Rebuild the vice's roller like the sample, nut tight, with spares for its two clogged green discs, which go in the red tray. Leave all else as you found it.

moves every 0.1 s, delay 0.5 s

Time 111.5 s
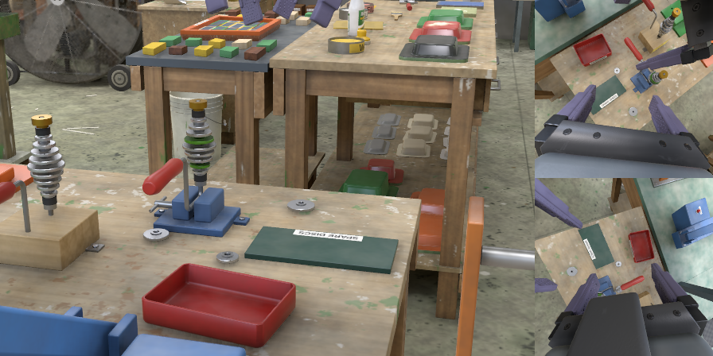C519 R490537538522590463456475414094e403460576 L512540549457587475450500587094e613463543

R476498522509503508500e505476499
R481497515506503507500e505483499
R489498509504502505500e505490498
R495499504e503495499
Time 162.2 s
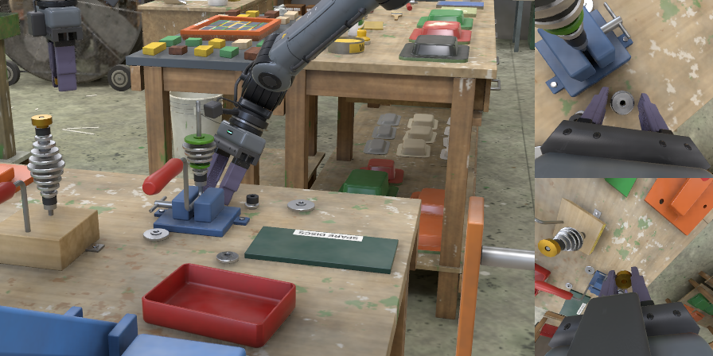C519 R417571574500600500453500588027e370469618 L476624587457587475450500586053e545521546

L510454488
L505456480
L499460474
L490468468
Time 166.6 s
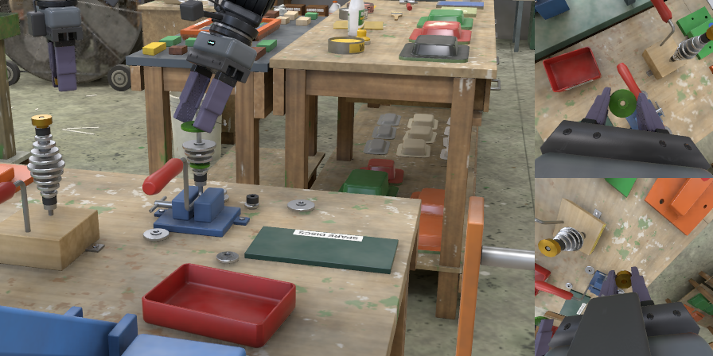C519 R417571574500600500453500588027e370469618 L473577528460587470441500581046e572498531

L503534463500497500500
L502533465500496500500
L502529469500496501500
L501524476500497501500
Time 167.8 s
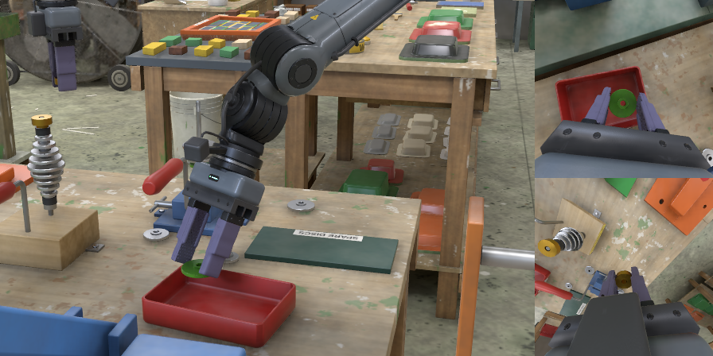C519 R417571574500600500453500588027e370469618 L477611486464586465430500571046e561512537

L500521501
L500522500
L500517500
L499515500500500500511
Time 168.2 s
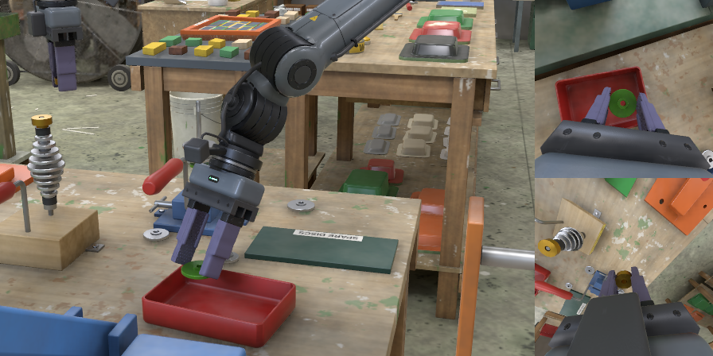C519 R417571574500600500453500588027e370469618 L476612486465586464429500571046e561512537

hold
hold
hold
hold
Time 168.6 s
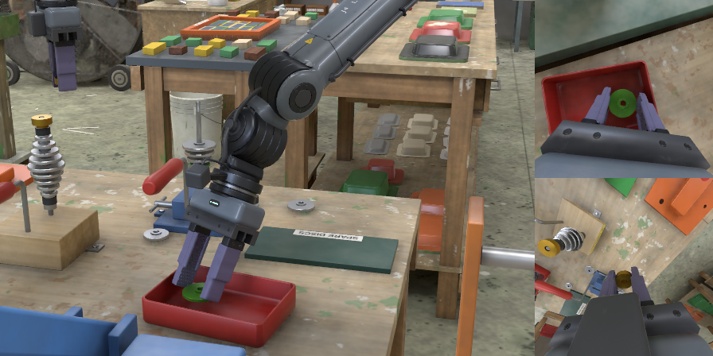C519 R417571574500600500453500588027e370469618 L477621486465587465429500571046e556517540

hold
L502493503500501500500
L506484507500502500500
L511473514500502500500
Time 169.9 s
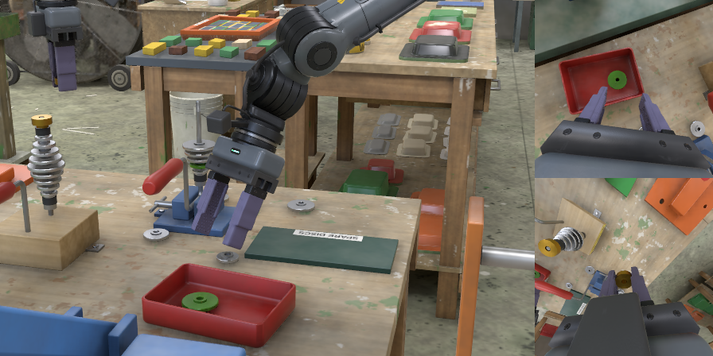C519 R417571574500600500453500588027e370469618 L484604500463586466433500574057e576508535

L502488555500504499500
L498491555500504500500e490506500
L494496555501503500500e480510500
L488500554501503500500e471516501
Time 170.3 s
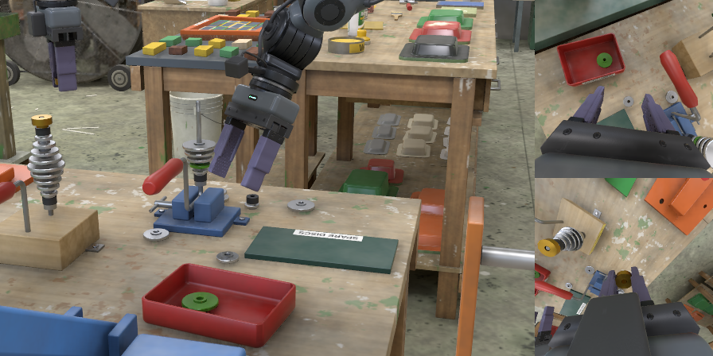C519 R417571574500600500453500588027e370469618 L488591520461586468437500578070e587503535

L480507548500504500500
L472513539500503500500
L468515521500503500500
L469515505500503500500
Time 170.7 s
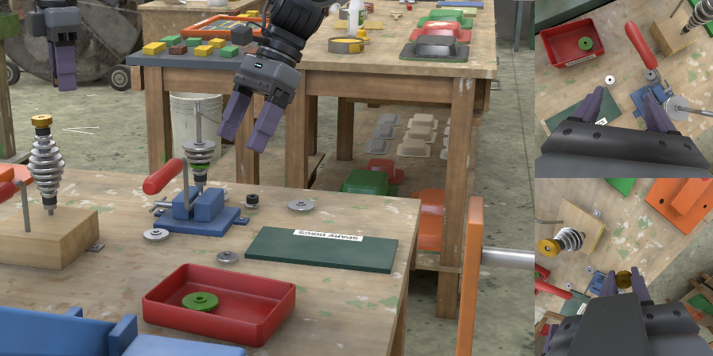C519 R417571574500600500453500588027e370469618 L489585544459586471442500581070e587505535

L478512496500503500500
L487507496
L494503497500501500500
hold
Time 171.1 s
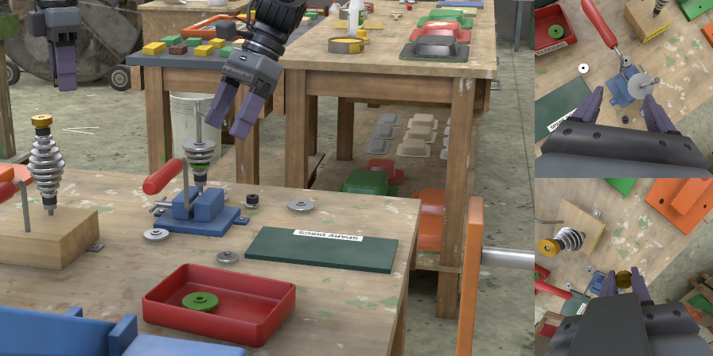C519 R417571574500600500453500588027e370469618 L481588565458586473446500584070e572513537

hold
L501500500500500500460
L500500500500500500460
L500500500500500500460
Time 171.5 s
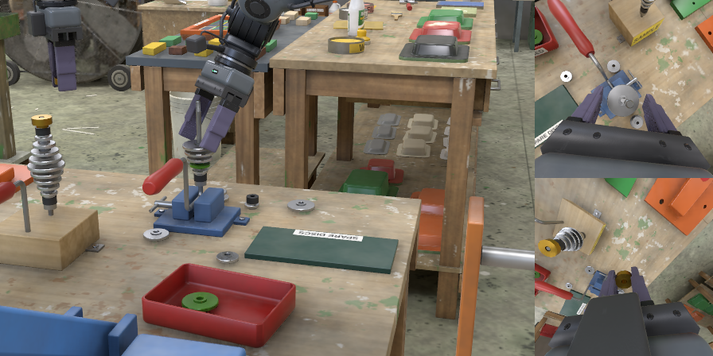C519 R417571574500600500453500588027e370469618 L471593566457587474449500586070e563515538

hold
hold
L500500500500500500460
L500500500500500500490
L500500500500500500490
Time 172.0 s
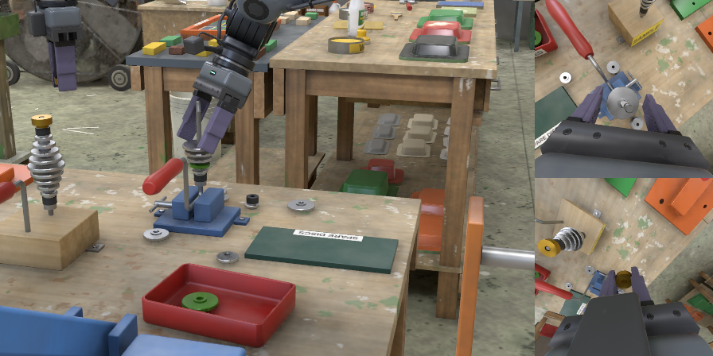C519 R417571574500600500453500588027e370469618 L470593565457587475450500586070e563515538

L500500500500500500490
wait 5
L500493500
L500485500
L500473499
L500462500e491487494
L500458500e486482493
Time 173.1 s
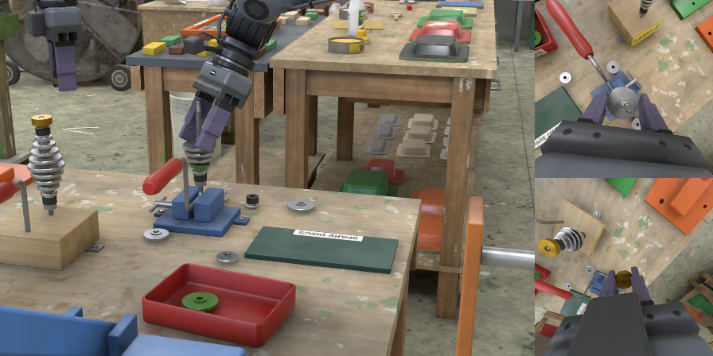C519 R417571574500600500453500588027e370469618 L470593565457587475450500586053e563515538

L500461499e484475490
L505471496e493476490
L512484491
L522499484
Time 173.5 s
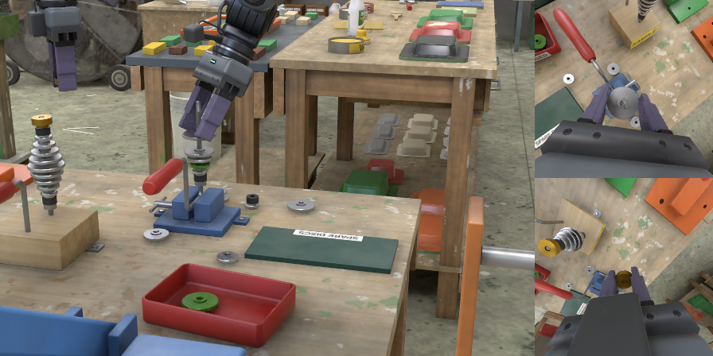C519 R417571574500600500453500588027e370469618 L471586565457586475450500586053e562514538

L529512478
L531523477
L530529478
L529534479
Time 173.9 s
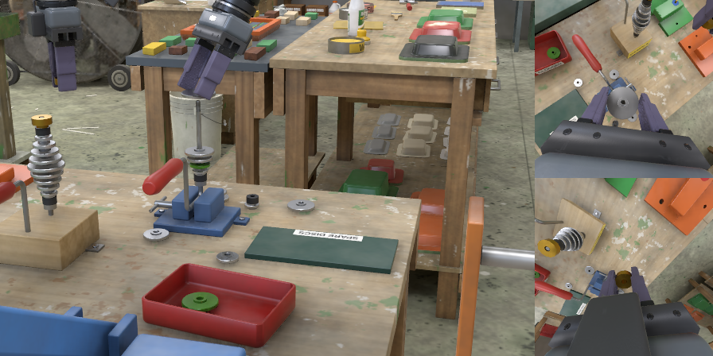C519 R417571574500600500453500588027e370469618 L471570565457586475450500586053e558504534

L527536480
L524538482
L521541484
L518543487
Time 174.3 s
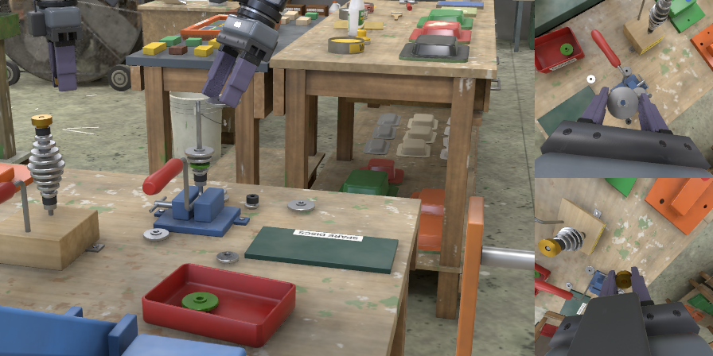C519 R418571574500600500453500588027e370469618 L483574556457587475450500586053e576505534

L515544489e508510508
L511542492
L507539494
L504532498
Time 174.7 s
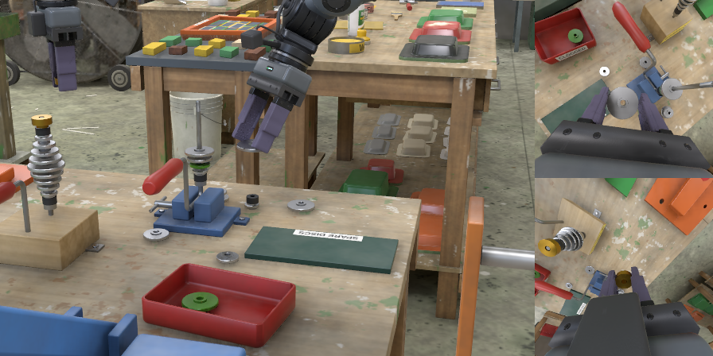C519 R417571574500600500453500588027e370469618 L495590547457587475449500586053e596509540

L502524500
L501516500
L500511499500500500515
hold
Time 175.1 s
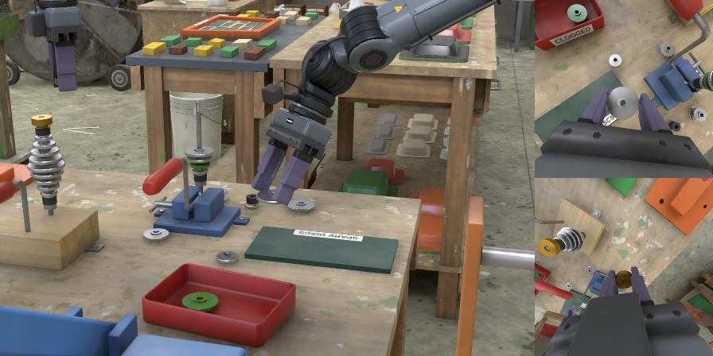C519 R417571574500600500453500588027e370469618 L501609542457587475450500586053e600514544

hold
hold
hold
hold
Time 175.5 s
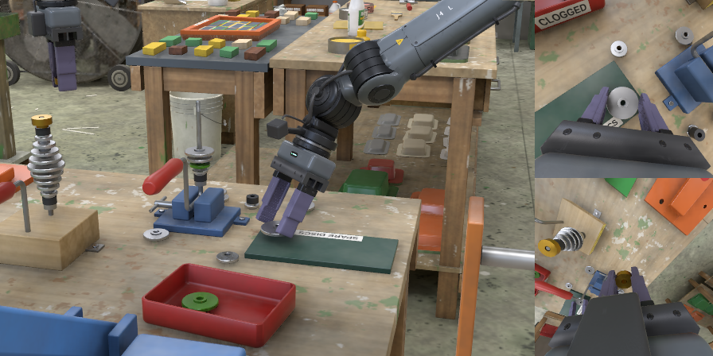C519 R417571574500600500453500588027e370469618 L503621541457586475450500586053e598519546

L499493501
L499484503
L496471508
L492461515500500500495
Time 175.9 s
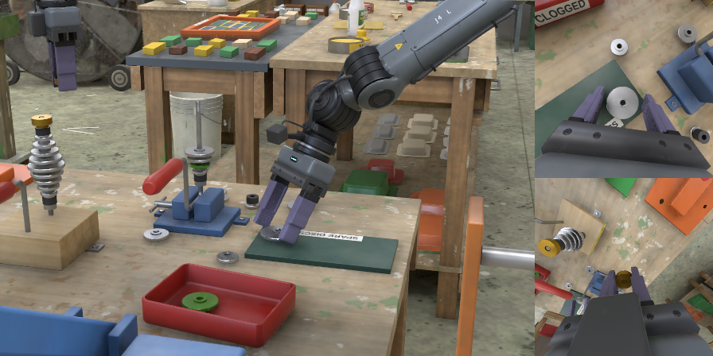C519 R417571574500600500453500588027e370469618 L503622541457587475450500586068e597519546

L487459523
L482463531
L475468535
L470474535e466510495
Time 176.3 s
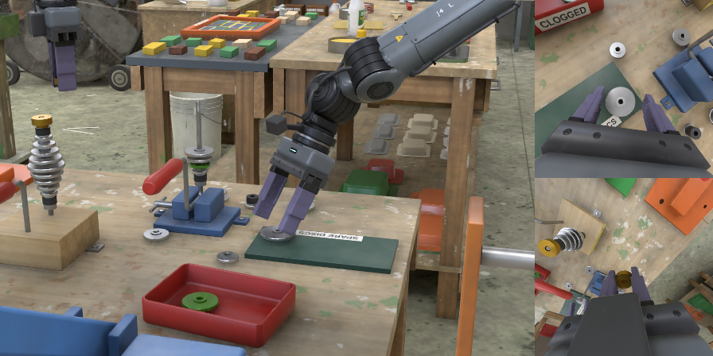C519 R417571574500600500453500588027e370469618 L502617542457587475450500586068e598518546

L464483532e455516498
L459490526
L460499515
L466505503
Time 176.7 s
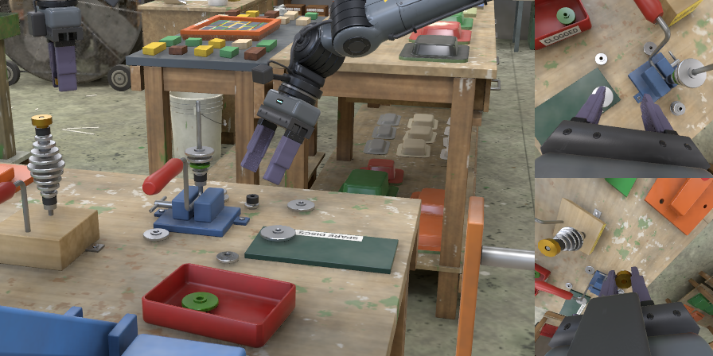C519 R418571574500600500453500588027e370469618 L496600554457586475450500586063e598515544

L478507496
L487505495
L495503497
hold
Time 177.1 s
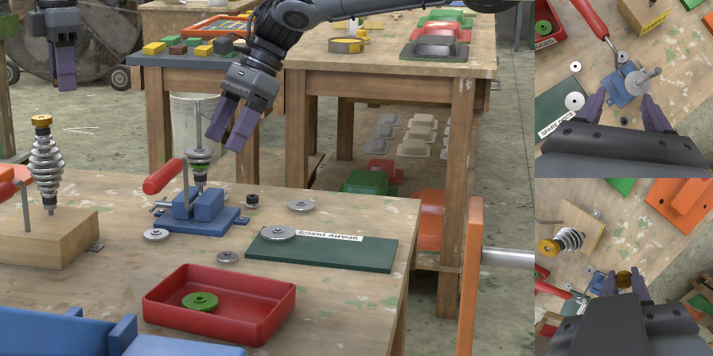C519 R417571574500600500453500588027e370469618 L479593567456586475450500587063e580522543

L500500500
L500500500500500500460
L500500500500500500460
L500500500500500500460
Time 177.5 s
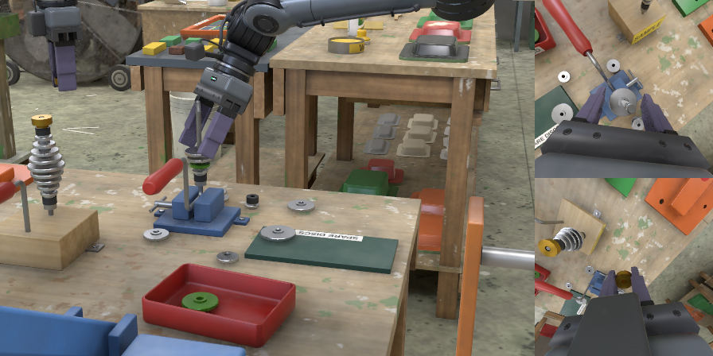C519 R417571574500600500453500588027e370469618 L471596565457587475450500586063e569525544

hold
L500500500500500500460
L500500500500500500490
L500500500500500500490
L500500500500500500490
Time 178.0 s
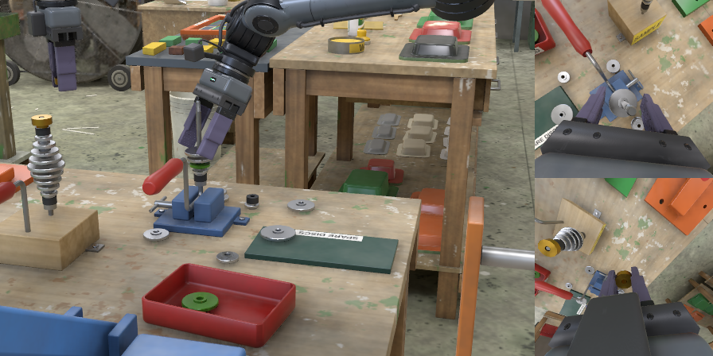C519 R417571574500600500453500588027e370469618 L471596565457587475450500586054e569525544

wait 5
L500493500
L500484500
L500471500
L499460500
L499453500500500500500e478483489
L501453499e471462478
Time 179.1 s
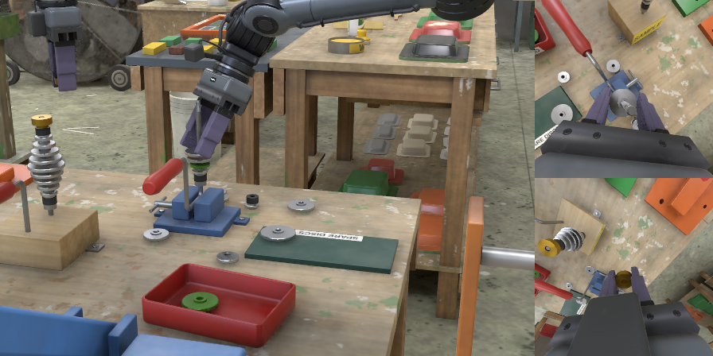C519 R417571574500600500453500588027e370469618 L471596565457587475450500586046e569525544

L506461498e478456477
L513474498e492462482
L525491498e515479489
L535506496e538500498
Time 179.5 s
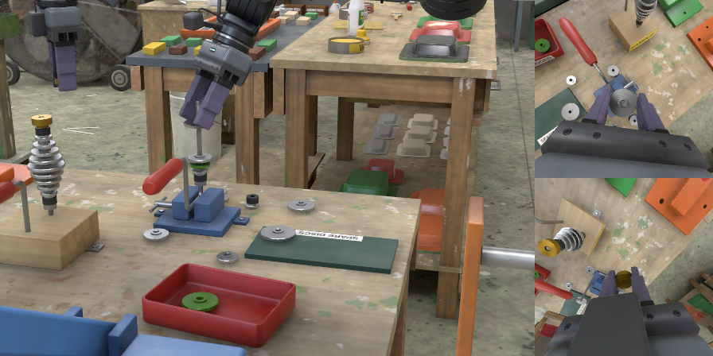C519 R417571574500600500453500588027e370469618 L470581566456586475450500587046e567525544

L540518496
L540526496
L538531496
L536534496
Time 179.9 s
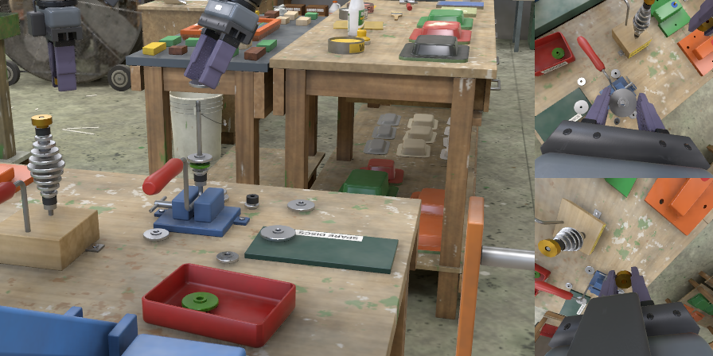C519 R417571574500600500453500588027e370469618 L474566565456586475450500587046e560508535

L534535496
L533536496
L532537496
L530539496
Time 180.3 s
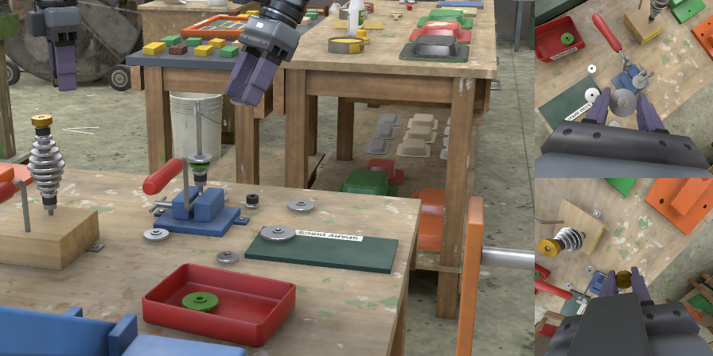C519 R417571574500600500453500588027e370469618 L492575563457587475450500586046e581511537

L528541496
L525542496
L521541497e505506508
L516538498
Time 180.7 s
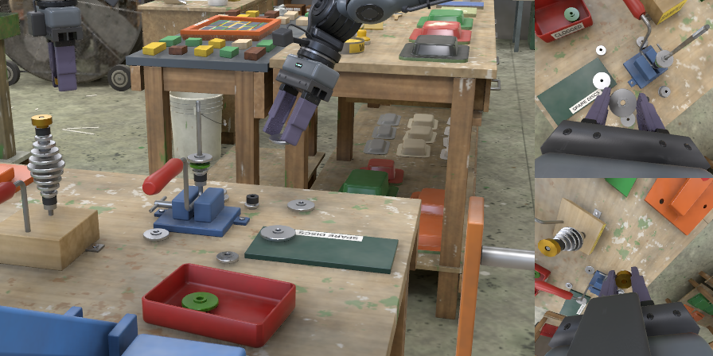C519 R417571574500600500453500588027e370469618 L507592561457587475450500586046e608514548

L509531499
L505524501
L502516500
L500511499500500500515
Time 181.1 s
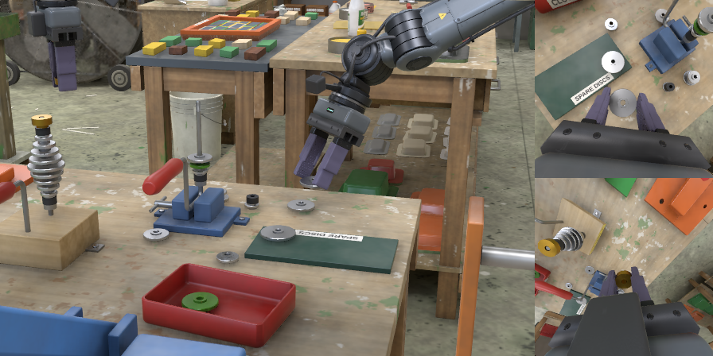C519 R417571574500600500453500588027e370469618 L519610560457587475450500586046e618515556

hold
hold
hold
hold
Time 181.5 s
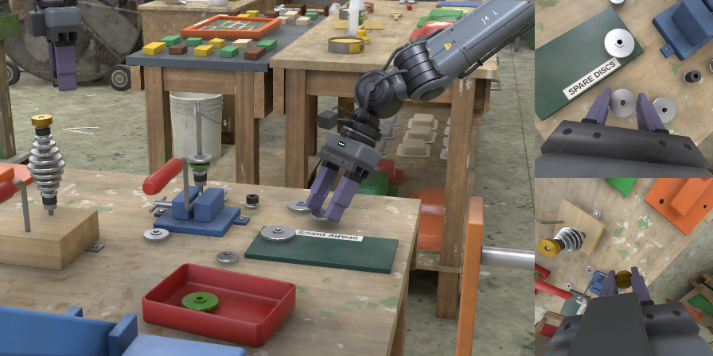C519 R417571574500600500453500588027e370469618 L523623559457586475450500587046e617519558

hold
hold
hold
L499494501
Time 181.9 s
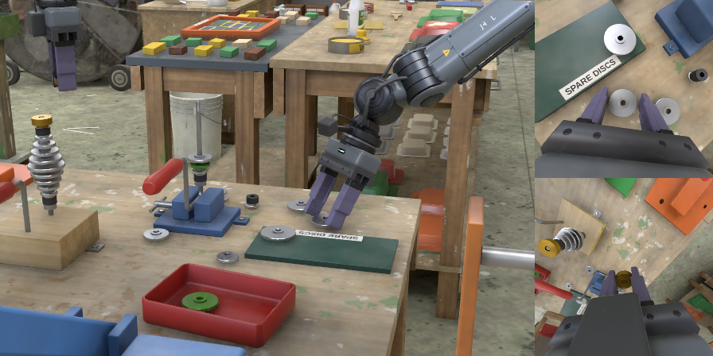C519 R417571574500600500453500588027e370469618 L523624559457586475450500587061e616520558

L496486502
L489477504
L479470508
L470468512
L464469513500500500495
L461472512
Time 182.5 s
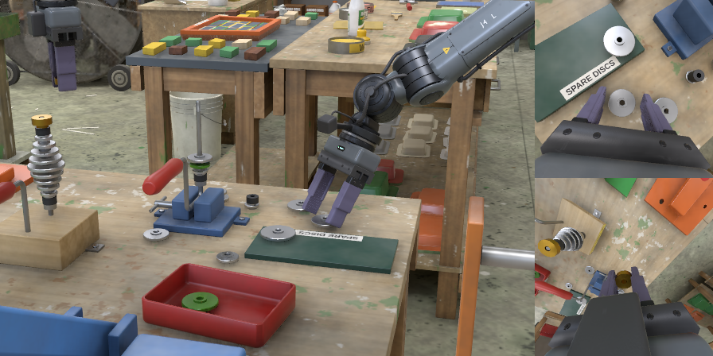C519 R417571574500600500453500588027e370469618 L522622560457586475450500587061e616520558

L458475511
L456479509
L454483507
L454489503e453521500
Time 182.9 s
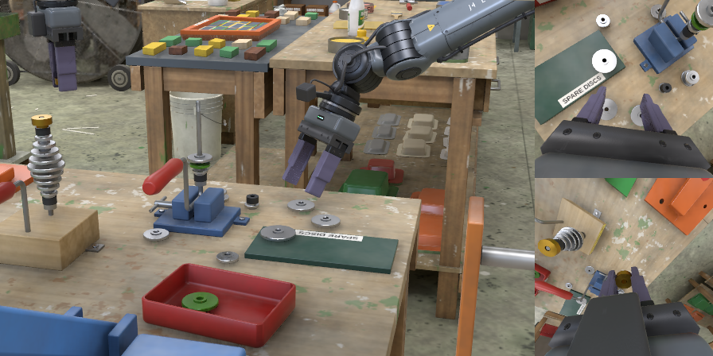C519 R417571574500600500453500588027e370469618 L512610564457586475450500587061e614519556

L454494500
L461499495
L470504493
L481505493
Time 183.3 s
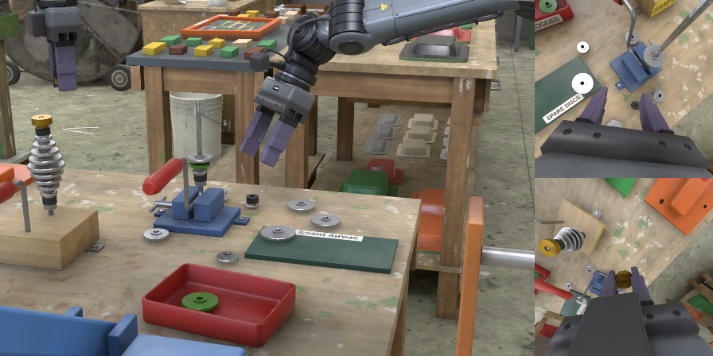C519 R417571574500600500453500588027e370469618 L493599568456586475450500587056e600526552

L489504495
hold
hold
L500500500
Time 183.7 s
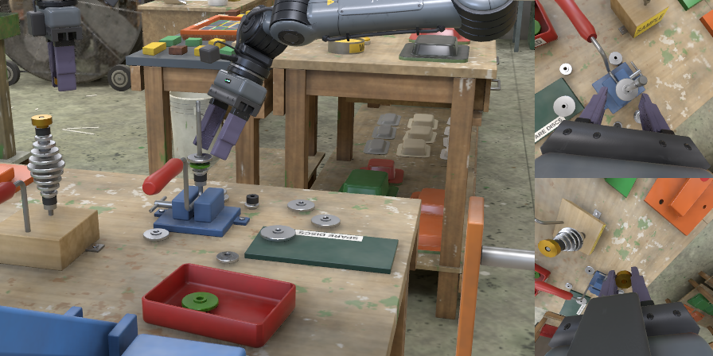C519 R417571574500600500453500588027e370469618 L475597567457586475450500586056e581534553

L500500500500500500460
L500500500500500500460
L500500500500500500460
hold
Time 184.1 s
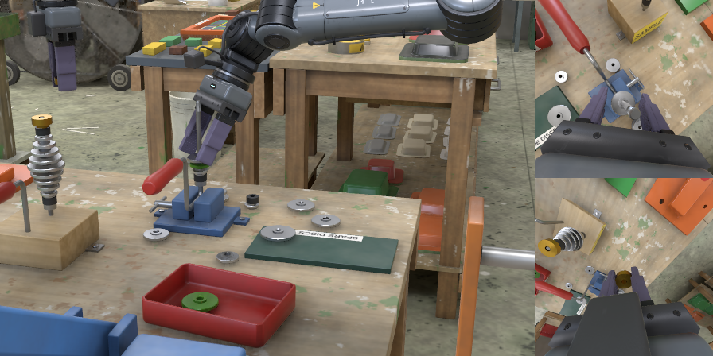C519 R417571574500600500453500588027e370469618 L470599565457586475450500587056e576534553

hold
L500500500500500500460
L500500500500500500490
L500500500500500500490
L500500500500500500490
hold
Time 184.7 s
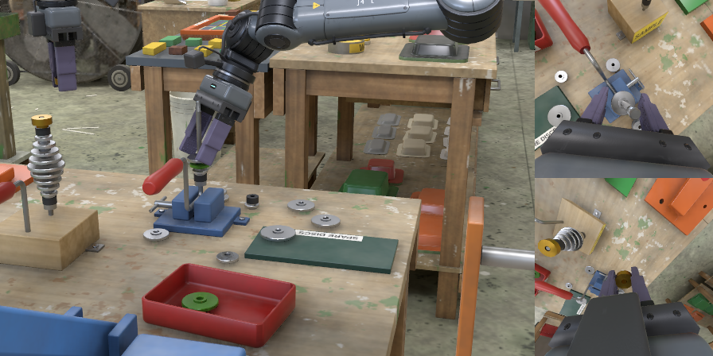C519 R417571574500600500453500588027e370469618 L470599565457586475450500587046e576534553

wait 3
L500492500
L500481500
L500466500
L499455501e480507507
L500458500e472496496
L499465499e470477478
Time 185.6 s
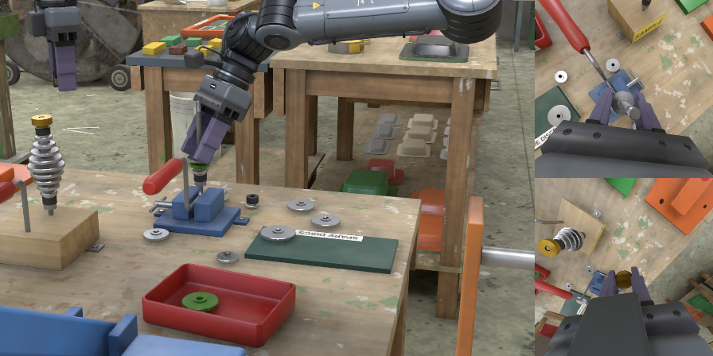C519 R417571574500600500453500588027e370469618 L470598565457587475450500587039e575534553

L499469499e470452460
L506473499e478443458
L515478500e491449467
L527493501e514468480
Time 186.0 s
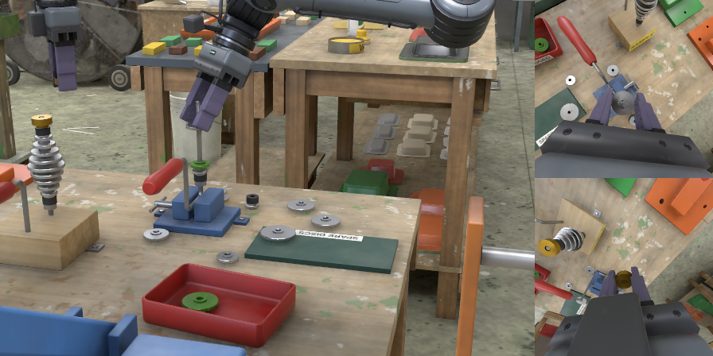C519 R417571574500600500453500588027e370469618 L470582566456586475450500587039e572537555

L538511499e540496497
L540528500
L536539501
L530544501
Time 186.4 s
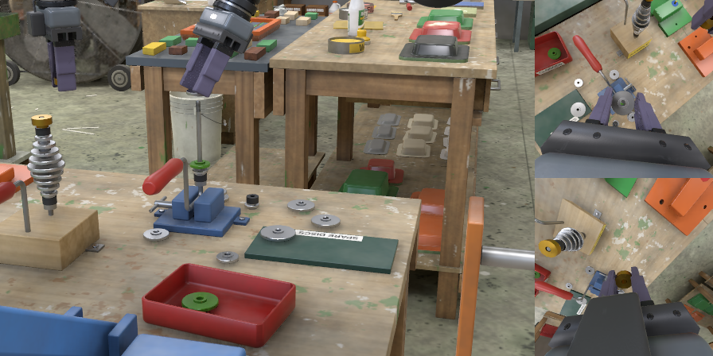C519 R417571574500600500453500588027e370469618 L472569565456586474450500587039e561520542

L525547500e559513527
L519549499e542509523
L515551499
L511551498
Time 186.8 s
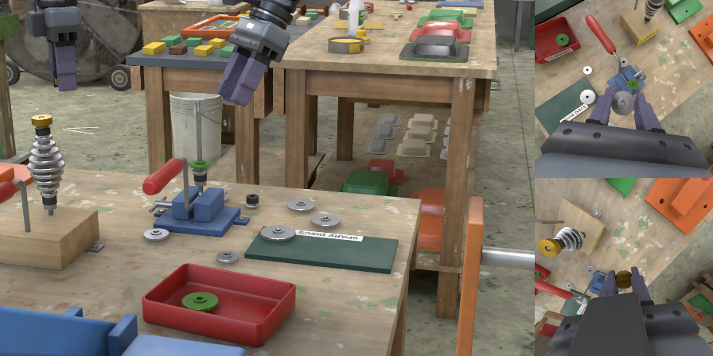C519 R418571574500600500453500588027e370469618 L488577565457587475450500586039e576516539

L507551498
L504545500
L501534500
L500523500
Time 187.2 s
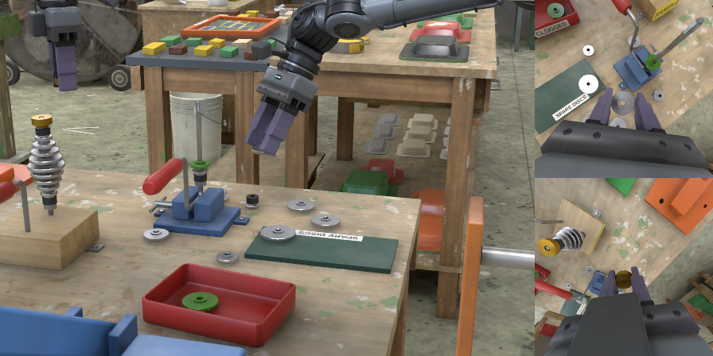C519 R418571574500600500453500588027e370469618 L498598566457587475450500586039e599522549

L500515499
L500508500500500500514
L500503500
hold
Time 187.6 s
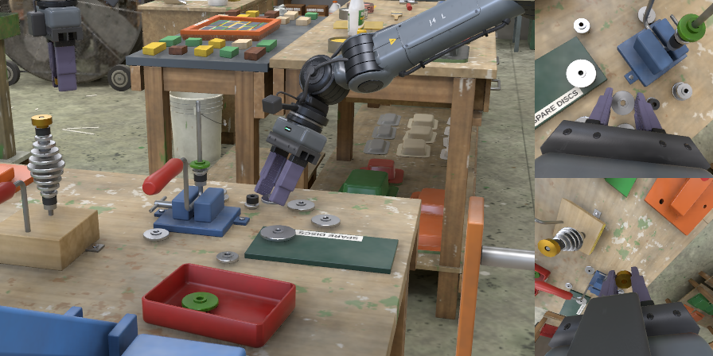C519 R417571574500600500453500588027e370469618 L501619565457587475450500586039e600526552

hold
hold
hold
hold
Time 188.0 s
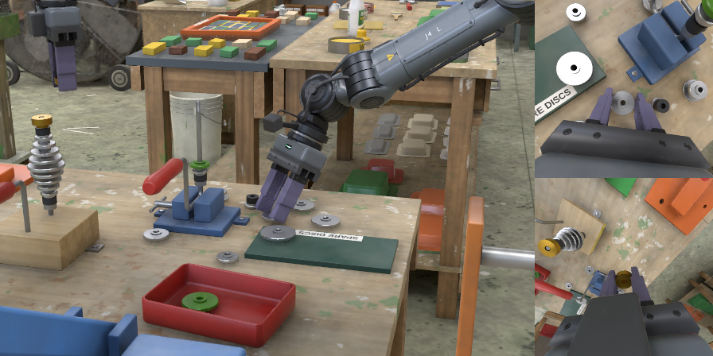C519 R417571574500600500453500588027e370469618 L501624565457586475450500587039e597528553

hold
L499494501
L497486501
L491475502
L482467504500500500495
L473465504
L466467505
